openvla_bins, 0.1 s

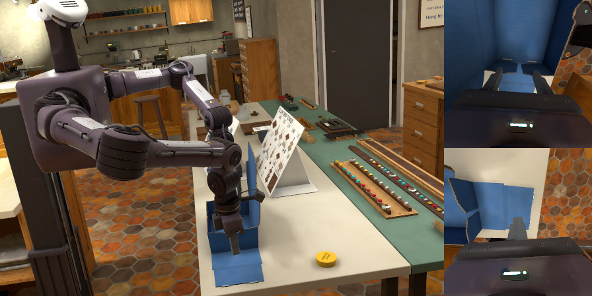R 36 276 1117, 16 93 32, 19 29 -94, 0. L 23 169 1450, 12 95 30, -99 13 -2, 66. Base. Camera 687, -11 -95 -30

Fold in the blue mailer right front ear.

130 139 119 127 134 129 0 128 128 128 128 128 128 155 128 128 128
